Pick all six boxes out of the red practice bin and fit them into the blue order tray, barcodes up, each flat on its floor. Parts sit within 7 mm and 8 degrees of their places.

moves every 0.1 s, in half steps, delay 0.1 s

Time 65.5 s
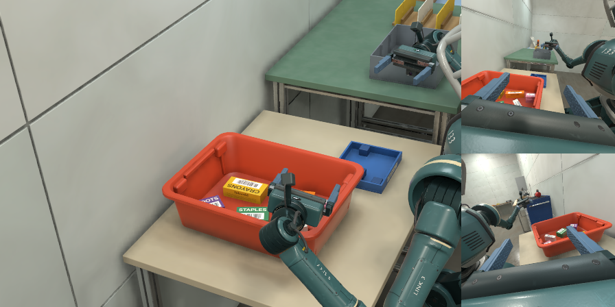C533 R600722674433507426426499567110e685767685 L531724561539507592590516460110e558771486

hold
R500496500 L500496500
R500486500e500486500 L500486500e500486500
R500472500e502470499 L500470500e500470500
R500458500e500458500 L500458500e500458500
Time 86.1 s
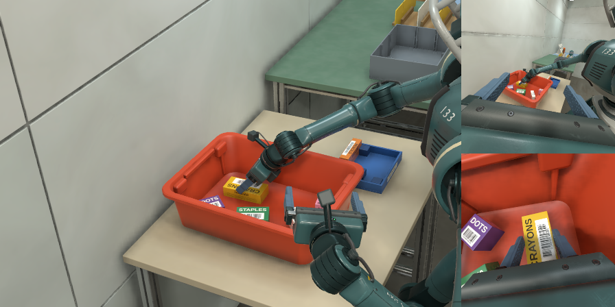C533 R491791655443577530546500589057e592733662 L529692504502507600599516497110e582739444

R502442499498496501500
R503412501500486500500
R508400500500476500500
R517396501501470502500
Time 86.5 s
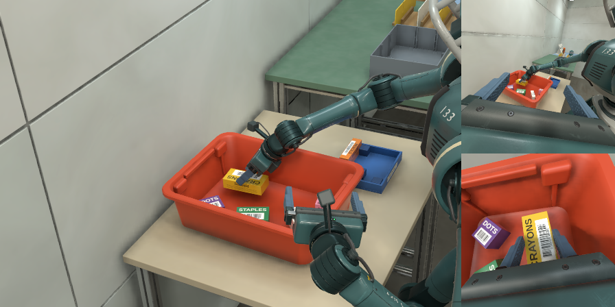C533 R492778655441577526540500592057e594726669 L529692504502507600599516497110e582739444

R528406502501464502500
R544414505501462502500
R559426507501462502500
R573440511501462502500
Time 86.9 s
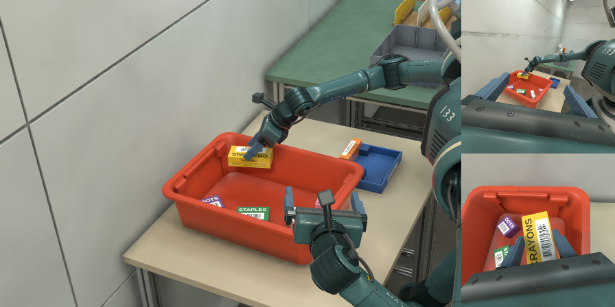C533 R499759655436576510516500599057e606717680 L529692504502507600599516497110e582739444

R581454512501460502500
R590468514501460502500
R595478514501462502500
R595486514498462501500
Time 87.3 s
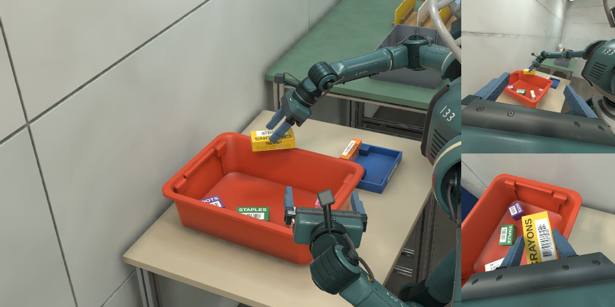C533 R517750658434575492488499599057e626708688 L529692504502507600599516497110e582739444

R597494514498460501500
R597502514501462502500
R597508516501462502500
R597512516501462502500
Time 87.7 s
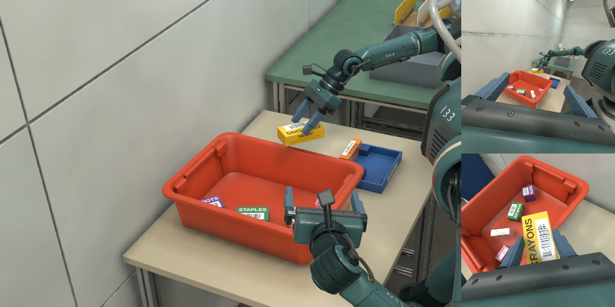C533 R537750660438574474461499592057e646698689 L529692504502507600599516497110e582739444

R595516516501462502500
R597522516501460502500
R595526516499460503500
R595530516499462503500
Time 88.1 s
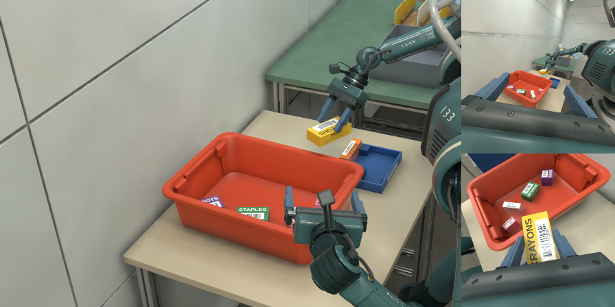C533 R557753664447574458437498577057e659689687 L529692504502507600599516497110e582739444

R595536516501462502500
R593544515501464502500e526488490
R593552515500468500500
R587562517500476500500
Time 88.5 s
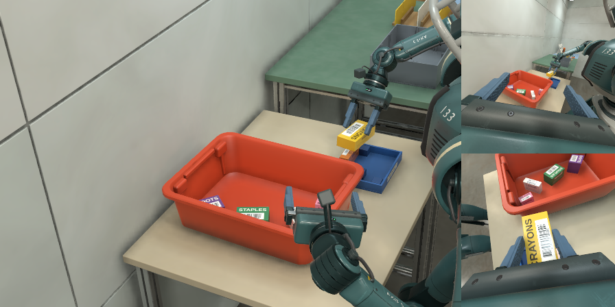C533 R577761667458573445419497558057e665685684 L529692504502507600599516497110e582739444

R578572514502484499500
R554570511
R529562506
R511544503
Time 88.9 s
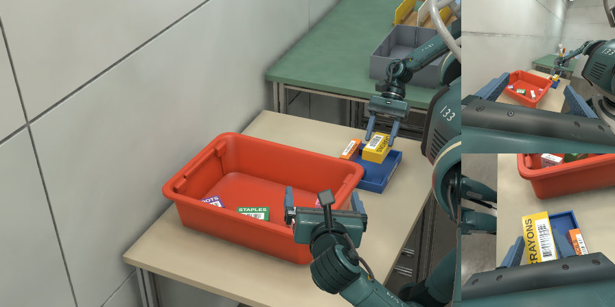C533 R591776670463573442414497550057e664686685 L529692504502507600599516497110e582739444

R503524501500500500500
hold
hold
hold
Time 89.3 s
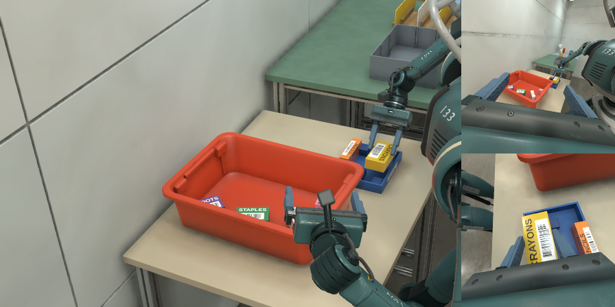C533 R592780670464573442414497550057e663688685 L529692504502507600599516497110e582739444

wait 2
R500510500500498500500
R499520503
R502518499
R503508497
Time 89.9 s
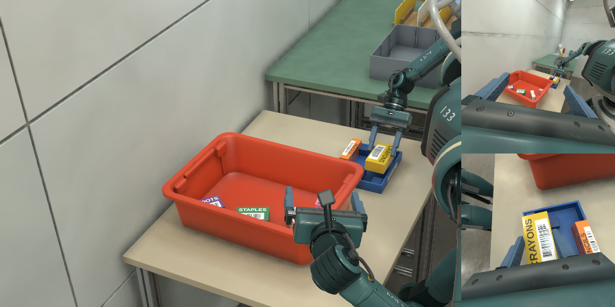C533 R592783670464573442413497549057e661689686 L529692504502507600599516497110e582739444

R504506499
R502514499
R497526497503500495500
R494532495505500490500
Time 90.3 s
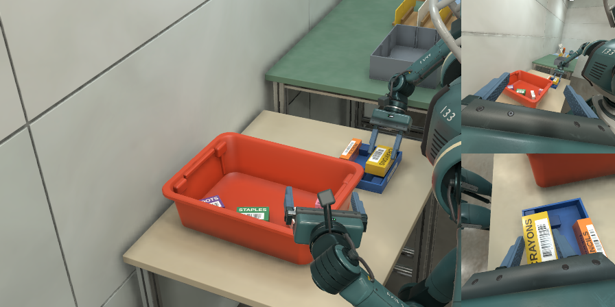C533 R592786670464573442413497549057e660691686 L529692504502507600599516497110e582739444

R494524495505500490500
R497512499
R500502500
hold
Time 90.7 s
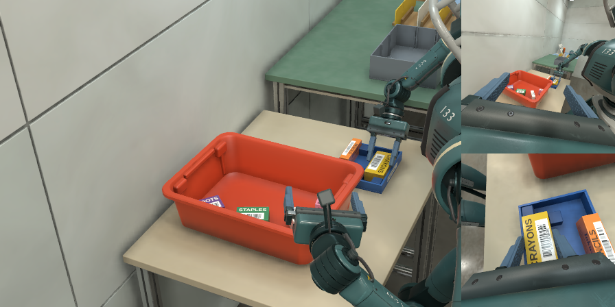C533 R591790669468577444413500549057e658693687 L529692504502507600599516497110e582739444

hold
hold
R500500500500500500510
R500500500500500500508
hold
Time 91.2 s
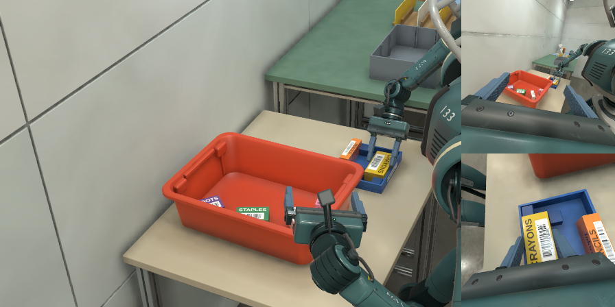C533 R591790669468577444413500549064e658693687 L529692504502507600599516497110e582739444

hold
hold
hold
R490476495
R477452488
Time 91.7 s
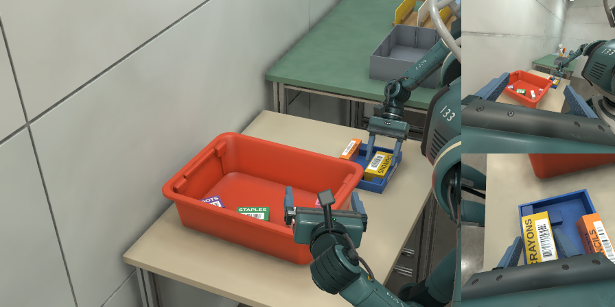C533 R591790669469577444413500549065e658692687 L529692504502507600599516497110e582739444

R459432477500498500500
R445426471502496499500
R432426465504492499500
R427434460508490498540
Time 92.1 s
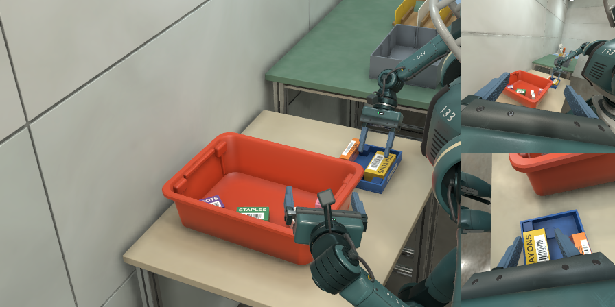C533 R582775664470577444412500548065e659690687 L529692504502507600599516497110e582739444

R420444458510488497540
R417452457510486497539
R414460453510484497500
R412468454510486497500
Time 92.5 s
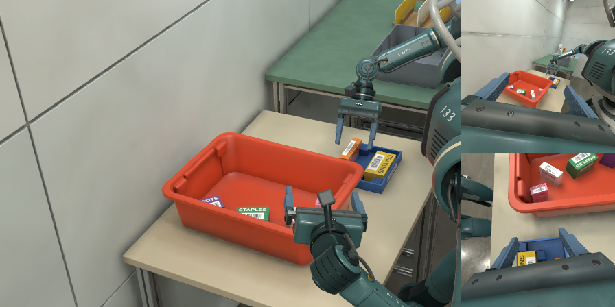C533 R565764655477582447408499539090e647698689 L529692504502507600599516497110e582739444

R408476453510486497500e396536503
R407484451510486499500
R405492450510484499500
R407500449510484497500
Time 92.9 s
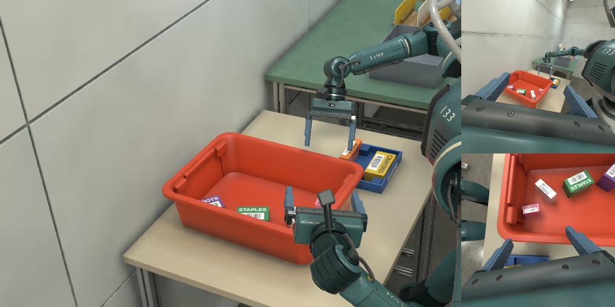C533 R546759645484586451404499529106e623706688 L529692504502507600599516497110e582739444

R407506451511486496500
R407512451512486498500
R408520453510486499500
R408526453510486497500
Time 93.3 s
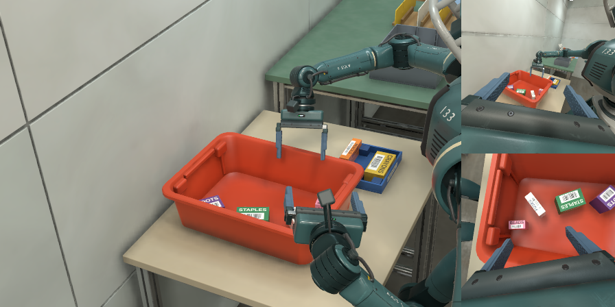C533 R526761634492589456402500517106e599710679 L529692504502507600599516497110e582739444

R412534454508490498500
R412540454504494501500
R417552457
R423560461
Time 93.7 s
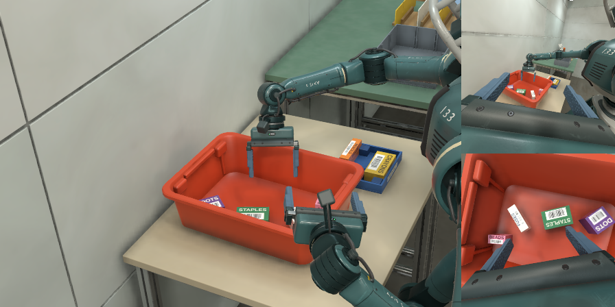C533 R507768624496591459401501511106e580713662 L529692504502507600599516497110e582739444

R442562470
R462556480
R481540493
R494522500
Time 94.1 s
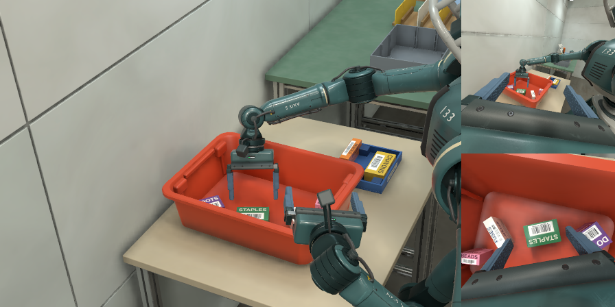C533 R497780618496591459401501511106e571717649 L529692504502507600599516497110e582739444

R499510503
hold
hold
hold
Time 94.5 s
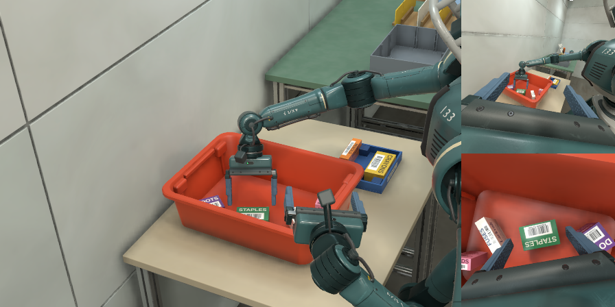C533 R496782618496591459401500511106e571717648 L529692504502507600599516497110e582739444

hold
R499510496
R500522492502498499500
R500528492
R499524496500500500494
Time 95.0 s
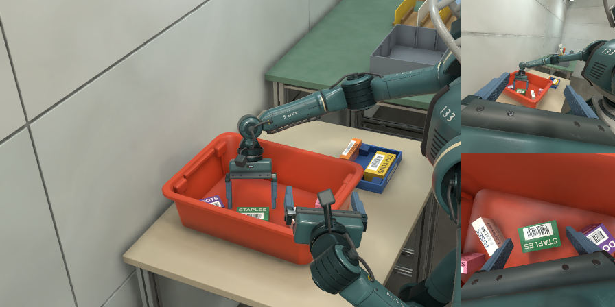C533 R496786617496592460401501510106e571719646 L529692504502507600599516497110e582739444

R501524502
R500524500
R500520500
R500514500
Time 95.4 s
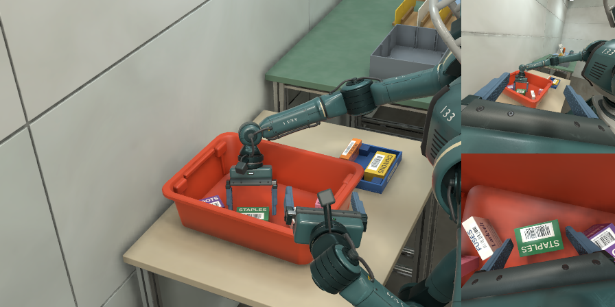C533 R496791617496591460401501511100e570721644 L529692504502507600599516497110e582739444

hold
hold
hold
R500500500500500500474
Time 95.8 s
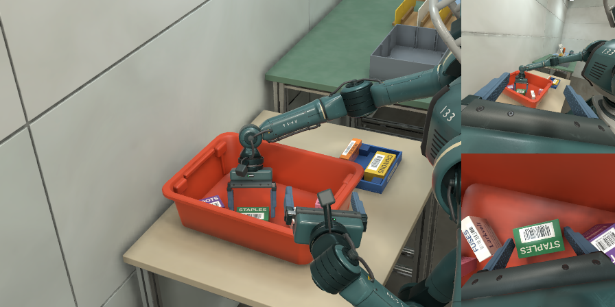C533 R496792617496591460401500511100e570721643 L529692504502507600599516497110e582739444

hold
hold
hold
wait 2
R503472503500502500500
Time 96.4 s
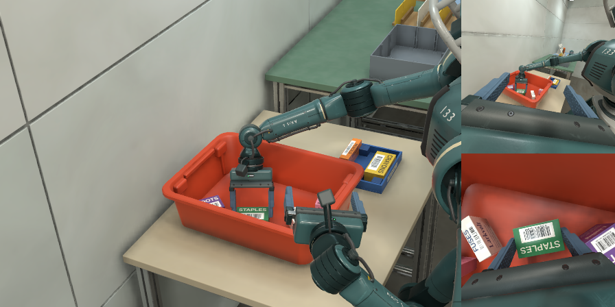C533 R496792617496591460401500511088e570721643 L529692504502507600599516497110e582739444

R509442508500508500500
R521422519501520502500
R533418525501530502500
R541426531500536500500
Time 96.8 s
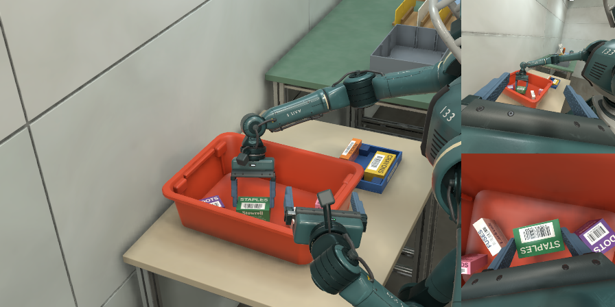C533 R499780620491592461402499521088e578716659 L529692504502507600599516497110e582739444

R541438531498540501500
R543450531498540501500
R544454534500540500500
R547460536500538500500
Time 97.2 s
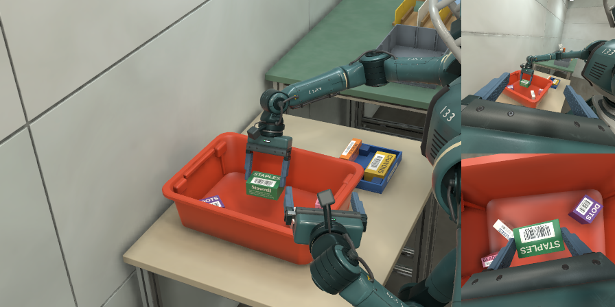C533 R508767627480592465412499547088e590711673 L529692504502507600599516497110e582739444

R549462537501540502500
R550466539501540502500
R552468540500538500500
R555472542500538500500
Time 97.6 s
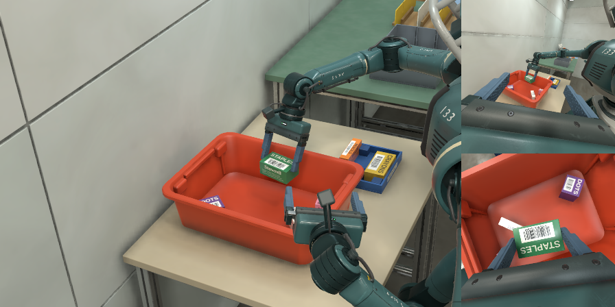C533 R518759635470592474429497571088e604707682 L529692504502507600599516497110e582739444

R555476542501540502500e568478529
R555480543501540502500e568478525
R558482545500540500500e567476521
R558486545500540500500
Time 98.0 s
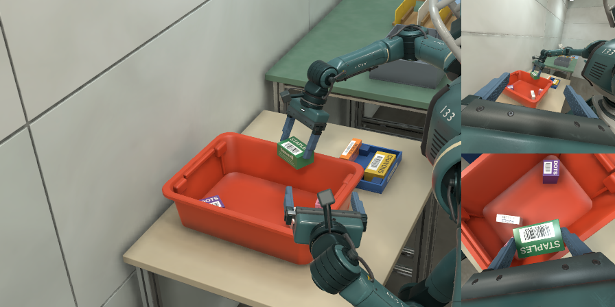C533 R530755644462591484453496588088e619702688 L529692504502507600599516497110e583739444

R558490545500540500500
R560494544500538500500
R560496544501538502500
R560498544501538502500
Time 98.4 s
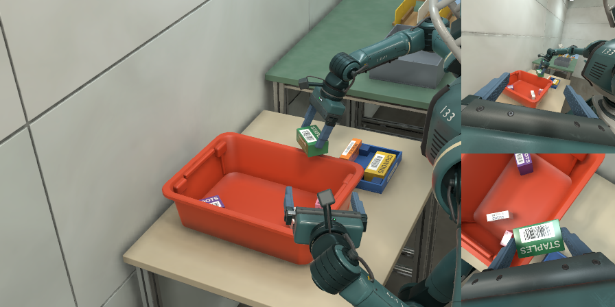C533 R543753654459591496480496598088e634699690 L529692504502507600599516497110e582739444

R560502546500540500500
R560508546500540500500
R560512544503540501500
R559516542503538501500
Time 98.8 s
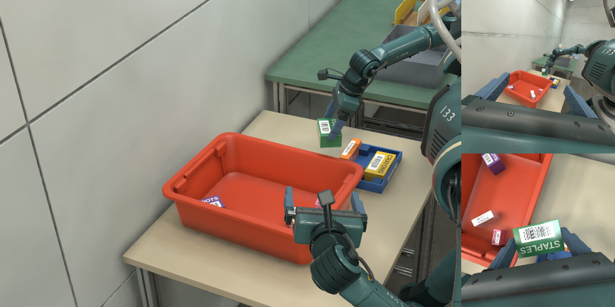C533 R556754663459591508509495599088e648695689 L529692504502507600599516497110e582739444

R562520544500540500500
R564528545500540500500
R565538547501538502500
R564556545501530502500
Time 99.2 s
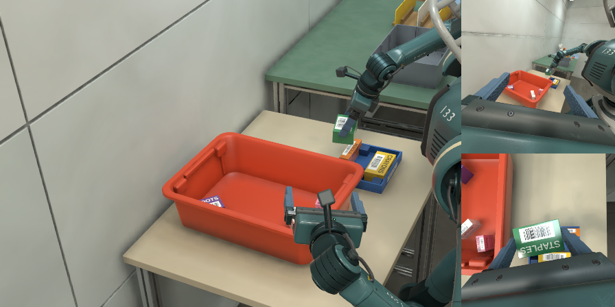C533 R569759673462590521538494592088e659691687 L529692504502507600599516497110e582739444

R562568544500520500500
R548572533499510498500
R529562518500504500500
R513542507
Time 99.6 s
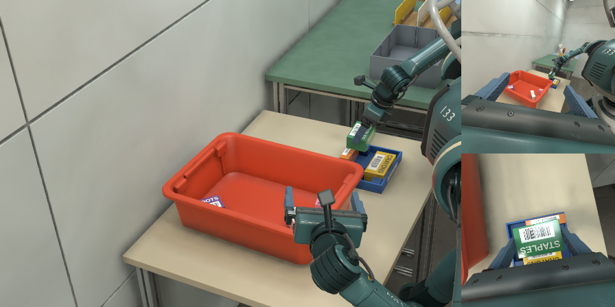C533 R580773681465590526549494587088e663689685 L529692504502507600599516497110e582739444

R504522501
R500508500
hold
hold
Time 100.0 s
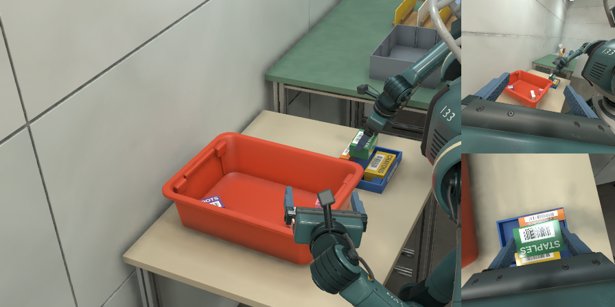C533 R581778682465590526550494587088e662690686 L529692504502507600599516497110e582739444

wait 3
R504506499
R505514496
R503518497
R500514500
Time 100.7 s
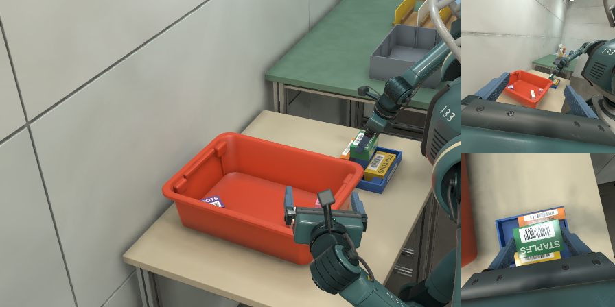C533 R582780681465590526550494587088e661690686 L529692504502507600599516497110e582739444

R497506503
R495504504
R496512501
R497522499
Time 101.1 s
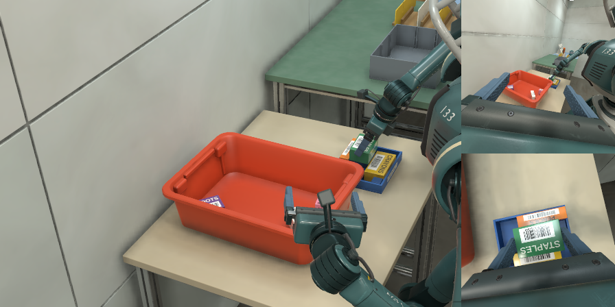C533 R581782682465590526550494587088e660691686 L529692504502507600599516497110e582739444

R499518496
R499508496
R501506496
R501510497498500501500
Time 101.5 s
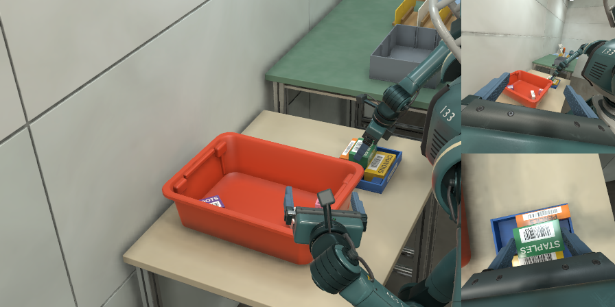C533 R581785681465590526550494587088e658693687 L529692504502507600599516497110e582739444

R501522502492500500500
R502530506487500500500
R502524506491500499500
R501512502
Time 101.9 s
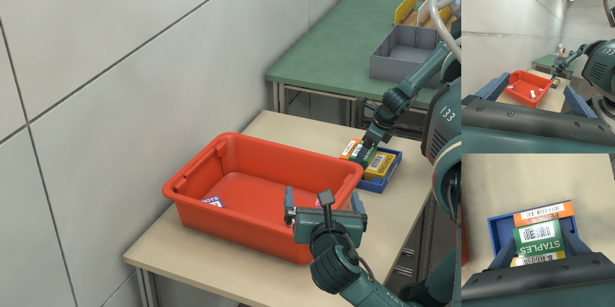C533 R581790682465591521550499587088e657694687 L529692504502507600599516497110e582739444

R499504498
hold
hold
R500500500498500501510
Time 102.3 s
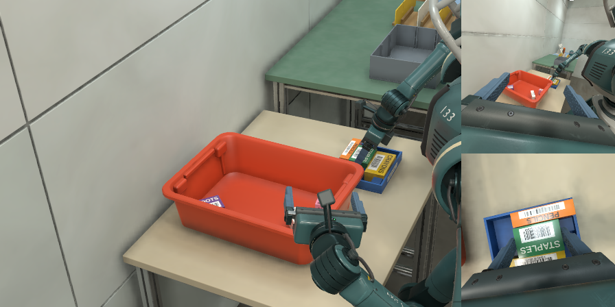C533 R581791682465591521550499587088e656694687 L529692504502507600599516497110e582739444

R500500500498500501507
hold
hold
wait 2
R497474499
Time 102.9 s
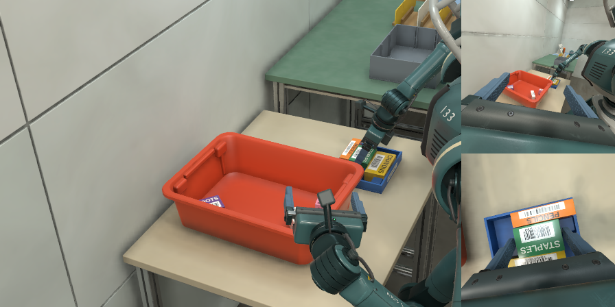C533 R581791682465592520550500587095e656694687 L529692504502507600599516497110e582739444

R492444496
R476422489
R457414482
R437420473501496502500
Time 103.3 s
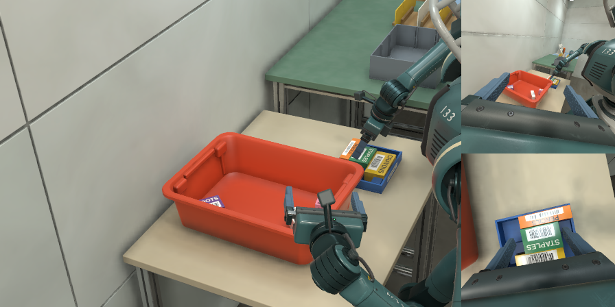C533 R577779680465591520550500587095e659691687 L529692504502507600599516497110e582739444

R423430468501490504481
R410444461502482508500
R403454459501474510500
R398466456502470512500e430524511
